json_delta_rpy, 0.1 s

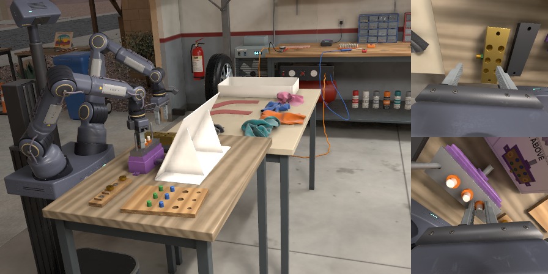R 417 9 111, 0 0 -100, 79 -61 0, 22. L 347 360 112, 0 0 -100, -3 -100 0, 74. Base. Camera 1300 -1497 723, -34 88 -33, 94 34 -6

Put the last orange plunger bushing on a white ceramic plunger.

{"right": {"grip": 0.31}}
